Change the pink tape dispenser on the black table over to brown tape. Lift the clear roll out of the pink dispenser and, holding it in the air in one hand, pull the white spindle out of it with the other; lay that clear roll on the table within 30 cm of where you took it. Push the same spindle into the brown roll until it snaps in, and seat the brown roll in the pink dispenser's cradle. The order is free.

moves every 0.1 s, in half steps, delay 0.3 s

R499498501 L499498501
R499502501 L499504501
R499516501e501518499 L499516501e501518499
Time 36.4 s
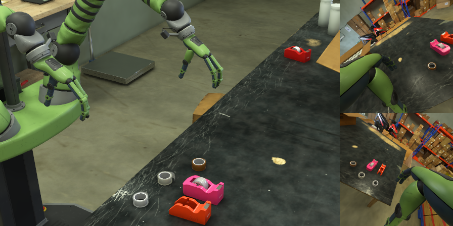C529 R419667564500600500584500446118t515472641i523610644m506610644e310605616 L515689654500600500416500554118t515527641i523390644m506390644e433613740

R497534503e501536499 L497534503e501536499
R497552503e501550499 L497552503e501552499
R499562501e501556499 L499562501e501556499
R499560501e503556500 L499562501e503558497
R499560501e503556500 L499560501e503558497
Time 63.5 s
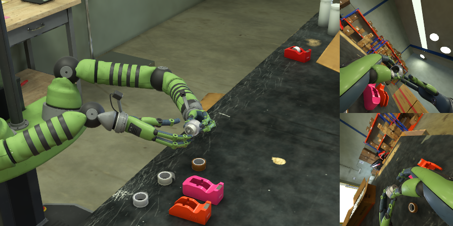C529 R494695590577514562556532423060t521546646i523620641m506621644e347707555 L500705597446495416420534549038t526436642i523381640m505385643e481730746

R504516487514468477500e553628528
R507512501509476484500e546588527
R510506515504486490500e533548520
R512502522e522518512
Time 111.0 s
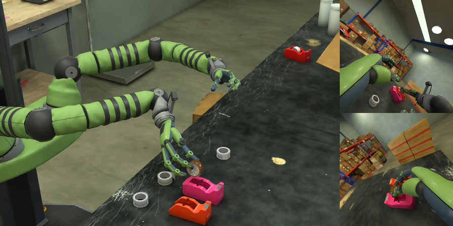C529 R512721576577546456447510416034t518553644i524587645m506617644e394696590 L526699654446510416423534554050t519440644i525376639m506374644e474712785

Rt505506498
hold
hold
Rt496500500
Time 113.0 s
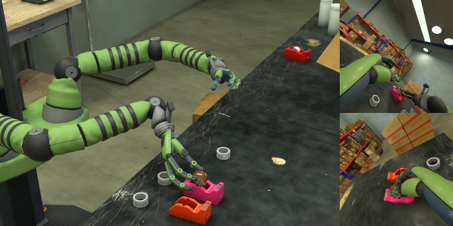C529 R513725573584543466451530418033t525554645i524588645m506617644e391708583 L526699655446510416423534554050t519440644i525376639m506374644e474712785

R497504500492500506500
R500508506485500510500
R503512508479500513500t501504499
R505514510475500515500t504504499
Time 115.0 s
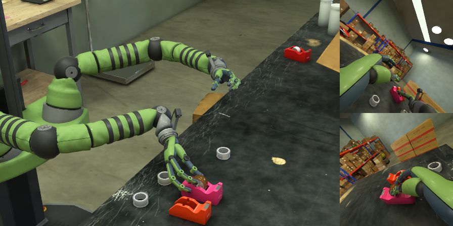C529 R513732574577545456449503414032t522555644i524589645m506617644e395709588 L526699655446510416423534554050t519440644i525376639m506374644e474712785

R500502500
R500498500
R501498499
R503498497
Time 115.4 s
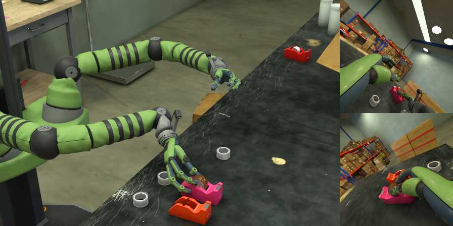C529 R513733574577545456449503414033t522555644i524589645m506617644e395709588 L526699655446510416423534554050t519440644i525376639m506374644e474712785

hold
R501502499
R501504499
R500506500
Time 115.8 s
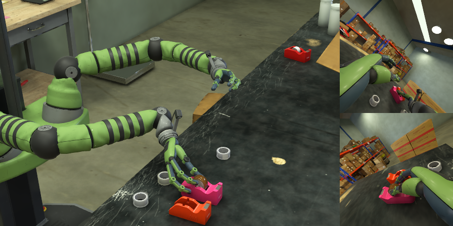C529 R514733574577545456449503414033t522555644i524589645m506617644e395709588 L526699655446510416423534554050t519440644i525376639m506374644e474712785

R500506500
hold
hold
R499502499
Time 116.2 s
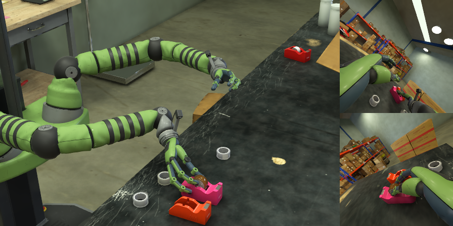C529 R514733574577545456449503414032t522555644i524589645m506617644e396709588 L526699655446510416423534554050t519440644i525376639m506374644e474712785

R497498500
R497494500
R496492502
R493492502
R492494500
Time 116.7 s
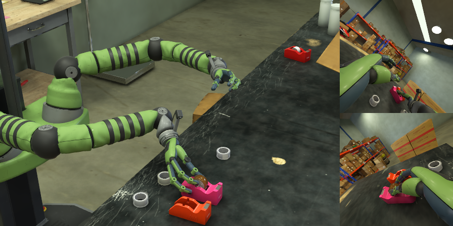C529 R514733574577545455449503414032t523555644i524589645m506617644e396709588 L526699655446510416423534554050t519440644i525376639m506374644e474712785

hold
hold
hold
R494496500
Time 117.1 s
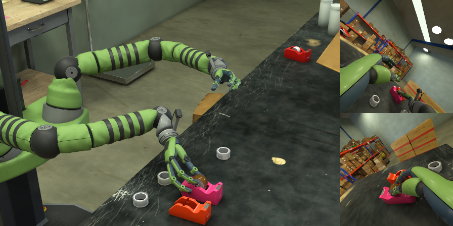C529 R514732574577546456449504414032t522555644i524589645m506617644e395708588 L526699655446510416423534554050t519440644i525376639m506374644e474712785

R493498502
R493500502
R494504500
R496506499
R497506500
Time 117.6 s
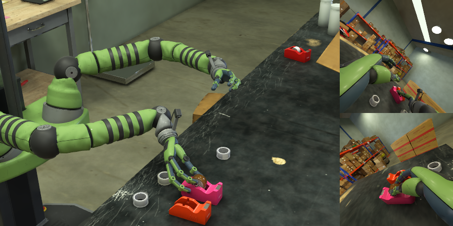C529 R513732574577546456449504414032t522555644i524589645m506617644e395708587 L526699655446510416423534554050t519440644i525376639m506374644e474712785

hold
R497502500
hold
hold
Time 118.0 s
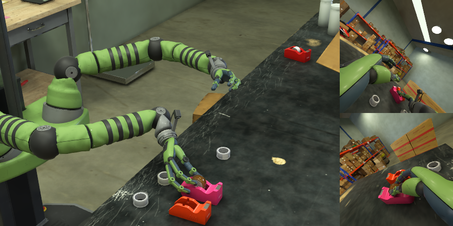C529 R513733574577546456449504414032t522555644i524589645m506617644e395708587 L526699655446510416423534554050t519440644i525376639m506374644e474712785

R497498500
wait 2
Rt498501500i500507500
Rt497500500i499507500
Rt496500500i498507499
Ri500506499
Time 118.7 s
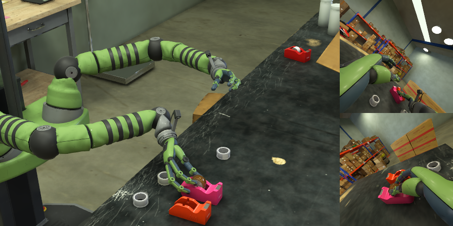C529 R513733574577546456449503414033t522555644i524589645m506617644e395708587 L526699655446510416423534554050t519440644i525376639m506374644e474712785

Rt498501500i501504500
Ri501501500
Rt501503499
Rt503504498i500499500
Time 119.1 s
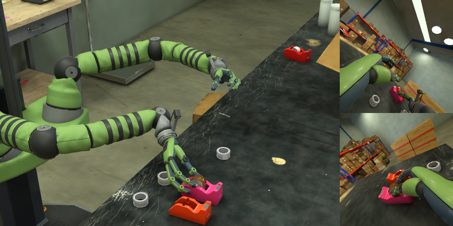C529 R513733574577546456449504414037t520555644i523599644m506617644e395708587 L526699655446510416423534554050t519440644i525376639m506374644e474712785

Rt505504499
Rt504502499
Rt502498500
Rt500497501
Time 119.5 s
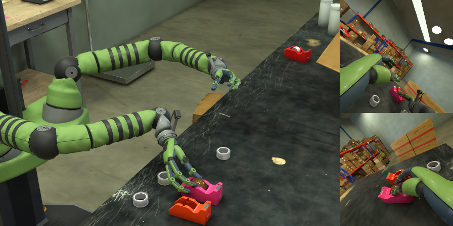C529 R513733574577546456449504414034t522558643i524598644m506617644e395708587 L526699655446510416423534554050t519440644i525376639m506374644e474712785

Rt498496501
Rt497498501
R497496500t498500500i500501500
R500496503
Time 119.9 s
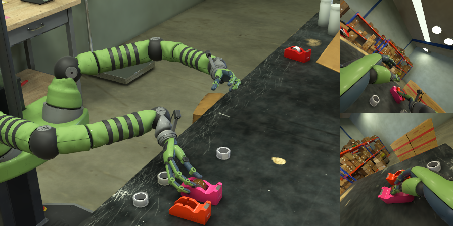C529 R513733574577546456449504414036t524557643i524598644m506617644e395708587 L526699655446510416423534554050t519440644i525376639m506374644e474712785

R500494506t500501500
R502494507
R500486506i499500499
R499474504
R489460506e497486500
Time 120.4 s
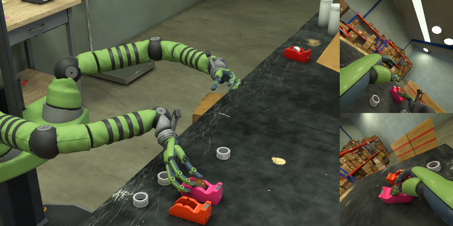C529 R513733575577546456449504414037t522556644i524599644m506617644e395708588 L526699655446510416423534554050t519440644i525376639m506374644e474712785

R475454512e493484493
R454454520
R433456527
R419458533
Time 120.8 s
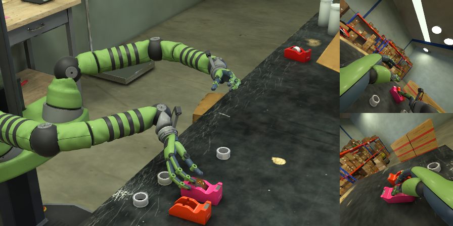C529 R513730576577546456449504414037t522556644i523599644m506617644e395707588 L526699655446510416423534554050t519440644i525376639m506374644e474712785

R412464535e458476463
R424472530e467484471
R450484518
hold
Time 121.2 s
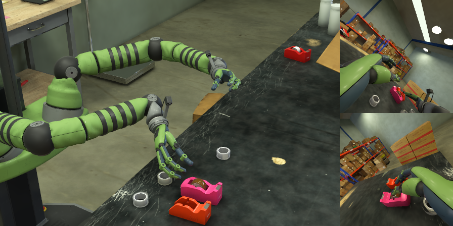C529 R504722580578545456449504414037t522556644i523599643m506617644e391702584 L526699655446510416423534554050t519440644i525376639m506374644e474712785

hold
hold
R497498500
R494496500t496472504i500476500m500470502
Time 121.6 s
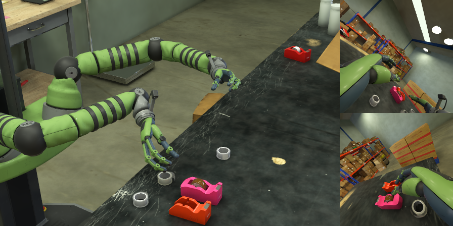C529 R495719583577545456449504414037t522556644i523599643m506617644e386700580 L526699655446510416423534554050t519440644i525376639m506374644e474712785

R483488500t494450502i500482500m500465501
R466478504t494447500i500492500m500475499
R439462506t497458496i500510500m500499498
R417450509t499473498i500516500m500512499
R405444507t500480499i500517500m500517500
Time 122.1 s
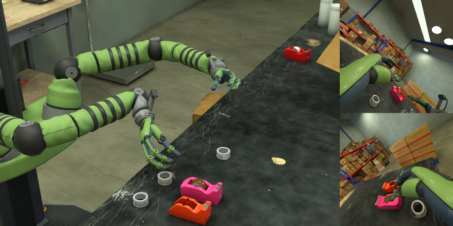C529 R494719584577546456449504414040t518532648i523582644m506593646e386700580 L526699655446510416423534554050t519440644i525376639m506374644e474712785

R429456505t500480497i500517500m500517500
R460474501501500501500t500484495i500513500m500513500
hold
hold
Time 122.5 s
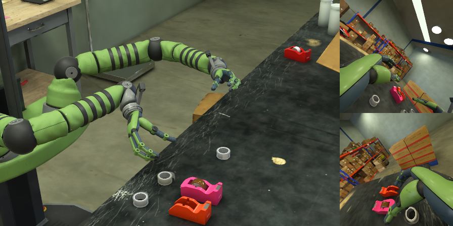C529 R483712585578545456449504414093t515489646i523597644m506597644e379695575 L526699655446510416423534554050t519440644i525376639m506374644e474712785

hold
hold
hold
hold
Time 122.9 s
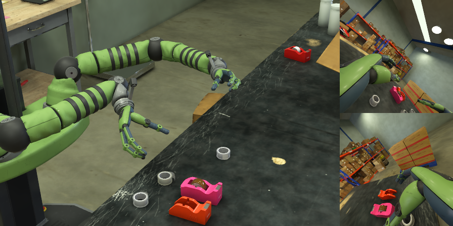C529 R479709585577546456449504414118t515473641i523610644m507610644e376693574 L526699655446510416423534554050t519440644i525376639m506374644e474712785

hold
hold
hold
hold
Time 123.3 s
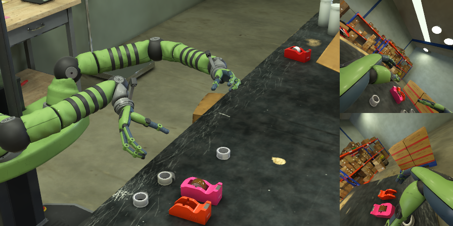C529 R479709585577546456449504414118t515473641i523610644m507610644e376693574 L526699655446510416423534554050t519440644i525376639m506374644e474712785

hold
hold
hold
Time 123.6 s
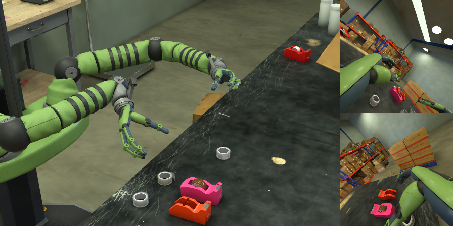C529 R479709585577546456449504414118t515473641i523610644m507610644e376693574 L526699655446510416423534554050t519440644i525376639m506374644e474712785

hold
hold
hold
hold
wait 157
done
